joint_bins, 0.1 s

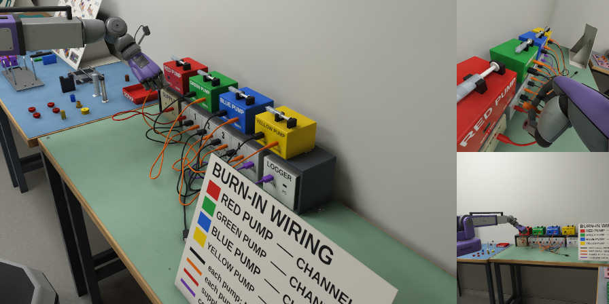R joints -18 84 141 -36 -62 102, 769 137 960, 35 21 -91, 42 -90 -5, 0, tips 19 37 104, 19 58 105, 7 33 71, -8 29 64, -17 31 57. Torso joints 704. Base. Camera 730 -1240 1530, 15 85 -51, 98 -18 -1

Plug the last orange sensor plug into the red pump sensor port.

128 128 128 128 128 128 0 128 128 128 128 128 128 128 128 128 128 128 128 128 128 128 128 128 128 128
